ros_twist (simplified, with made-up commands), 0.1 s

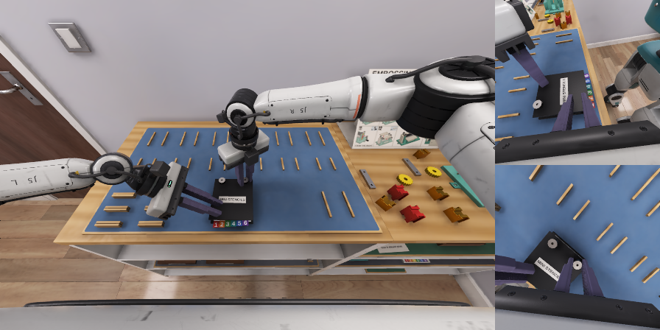R 457 8 910, 1 0 -100, 54 -84 0, 21. L 358 89 910, -1 -71 -71, -100 1 0, 20. Base. Head 0 50. Camera 147 0 1354, 64 0 -77, 0 -100 0

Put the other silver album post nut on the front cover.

right_twist: {linear: {x: -0.004, y: -0.002, z: 0.000}, angular: {x: 0.01, y: -0.03, z: -1.95}}
right_gripper: {position: 0.010}
left_twist: {linear: {x: 0.000, y: 0.000, z: 0.000}, angular: {x: 0.00, y: 0.00, z: 0.00}}
left_gripper: {position: 0.020}
cmd_vel: {linear: {x: 0.000, y: 0.000}, angular: {z: 0.00}}
head: {pan: 0.00, tilt: 0.00}
